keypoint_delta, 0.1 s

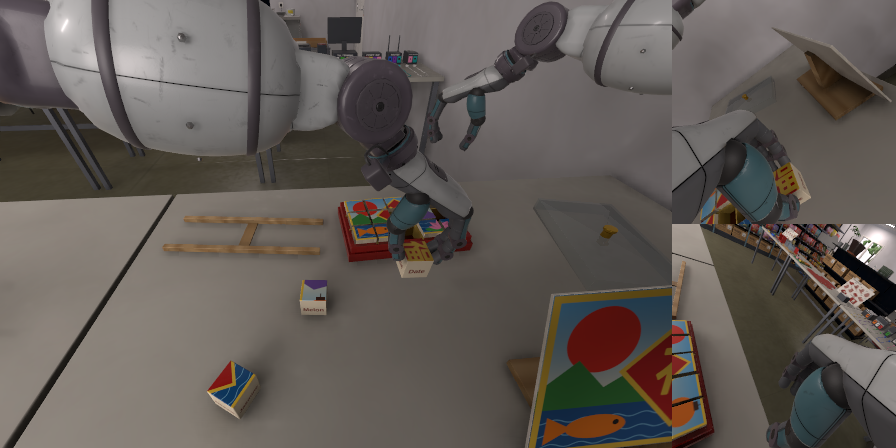R 285 277 675, 0 100 0, -74 0 67, 53, tips 22 22 153, 30 95 155, 6 94 155. L 132 319 322, -7 100 3, -99 -7 -9, 39, tips 22 -28 153, 30 -88 155, 5 -88 155. Base. Camera 432, 0 63 77, 100 0 0

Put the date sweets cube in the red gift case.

R500501499504499498497500504t500499500i500501500 L506501535513501486478499510t501489498i500507499m500504499
